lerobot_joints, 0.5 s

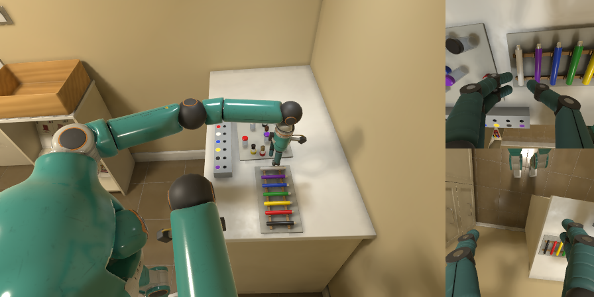R joints 117 58 -71 122 115 -91 1, 336 -79 1079, 0 0 -100, 0 100 0, 126, tips 0 -75 146, 12 74 147, -12 74 147. L joints 91 39 -65 39 79 -96 89, 626 280 892, -11 9 -99, -32 -94 -5, 22, tips 0 20 145, 12 -19 146, -12 -19 146. Torso joints 461. Base. Camera 367 -309 1670, 8 66 -75, 98 -20 -7
{"right_j1.pos": 117.2, "right_j2.pos": 57.8, "right_j3.pos": -71.1, "right_j4.pos": 121.6, "right_j5.pos": 114.7, "right_j6.pos": -90.8, "right_j7.pos": 0.7, "right_grip.pos": 100, "right_thumb_x.pos": 0.0, "right_thumb_y.pos": -74.9, "right_thumb_z.pos": 145.6, "right_index_x.pos": 11.5, "right_index_y.pos": 73.6, "right_index_z.pos": 146.7, "right_middle_x.pos": -11.5, "right_middle_y.pos": 73.6, "right_middle_z.pos": 146.7, "left_j1.pos": 90.5, "left_j2.pos": 39.0, "left_j3.pos": -64.7, "left_j4.pos": 38.9, "left_j5.pos": 79.4, "left_j6.pos": -95.5, "left_j7.pos": 89.2, "left_grip.pos": 17, "left_thumb_x.pos": 0.0, "left_thumb_y.pos": 19.8, "left_thumb_z.pos": 145.1, "left_index_x.pos": 11.5, "left_index_y.pos": -19.0, "left_index_z.pos": 146.2, "left_middle_x.pos": -11.5, "left_middle_y.pos": -19.0, "left_middle_z.pos": 146.2, "t1.pos": 460.6, "forward.pos": 0.0, "left.pos": 0.0, "turn_left.pos": 0.0}

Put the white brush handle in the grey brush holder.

{"right_j1.pos": 117.2, "right_j2.pos": 57.8, "right_j3.pos": -71.1, "right_j4.pos": 121.6, "right_j5.pos": 114.7, "right_j6.pos": -90.8, "right_j7.pos": 0.7, "right_grip.pos": 100, "right_thumb_x.pos": 0.0, "right_thumb_y.pos": -74.9, "right_thumb_z.pos": 145.6, "right_index_x.pos": 11.5, "right_index_y.pos": 73.6, "right_index_z.pos": 146.8, "right_middle_x.pos": -11.5, "right_middle_y.pos": 73.6, "right_middle_z.pos": 146.8, "left_j1.pos": 89.5, "left_j2.pos": 37.8, "left_j3.pos": -63.2, "left_j4.pos": 34.9, "left_j5.pos": 80.7, "left_j6.pos": -94.5, "left_j7.pos": 92.5, "left_grip.pos": 18, "left_thumb_x.pos": 0.0, "left_thumb_y.pos": 20.1, "left_thumb_z.pos": 144.9, "left_index_x.pos": 11.5, "left_index_y.pos": -19.3, "left_index_z.pos": 146.3, "left_middle_x.pos": -11.5, "left_middle_y.pos": -19.3, "left_middle_z.pos": 146.3, "t1.pos": 460.9, "forward.pos": -0.1, "left.pos": 0.2, "turn_left.pos": 0.0}
